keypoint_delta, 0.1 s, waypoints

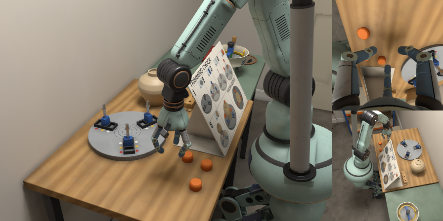R 20 649 828, 0 100 1, -68 -1 73, 55, tips 0 -36 147, 31 17 147, -31 18 147. Base. Camera 766, 0 53 85, 100 0 0

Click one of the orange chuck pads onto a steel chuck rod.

R542523465496500503502500496t500500500i500500500m500500500 B499500500
